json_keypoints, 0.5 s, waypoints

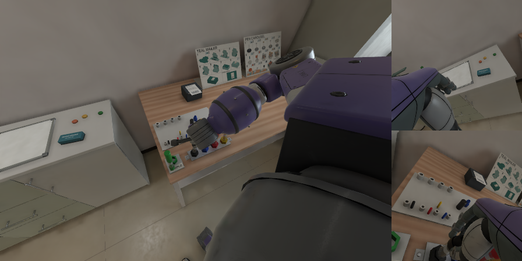R 344 -282 97, 1 0 -100, 78 -63 0, 14, tips 10 32 124, 24 58 125, 4 63 125, -10 43 55. L 447 265 445, 0 0 -100, -100 0 0, 96, tips 15 12 123, 21 -106 124, 4 -106 125, -13 -107 122. Base. Head -45 50. Camera 103 -54 578, 45 -45 -77, -71 -71 0
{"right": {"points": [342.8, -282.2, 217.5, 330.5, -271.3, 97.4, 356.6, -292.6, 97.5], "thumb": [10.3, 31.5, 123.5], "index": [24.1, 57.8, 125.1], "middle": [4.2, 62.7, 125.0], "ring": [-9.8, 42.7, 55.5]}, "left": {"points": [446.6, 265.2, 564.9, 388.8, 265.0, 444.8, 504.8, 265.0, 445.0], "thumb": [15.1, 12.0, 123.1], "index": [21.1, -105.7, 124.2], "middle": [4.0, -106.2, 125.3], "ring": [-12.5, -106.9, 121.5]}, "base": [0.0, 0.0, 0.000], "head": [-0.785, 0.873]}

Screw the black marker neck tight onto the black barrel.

{"right": {"points": [341.8, -283.0, 217.6, 336.1, -275.4, 97.5, 348.5, -291.4, 97.6], "thumb": [24.6, 62.5, 110.6], "index": [20.9, 44.6, 119.9], "middle": [4.8, 45.7, 117.3], "ring": [-9.8, 42.3, 55.5]}, "left": {"points": [446.3, 264.7, 565.2, 388.5, 264.5, 445.1, 504.5, 264.6, 445.3]}}
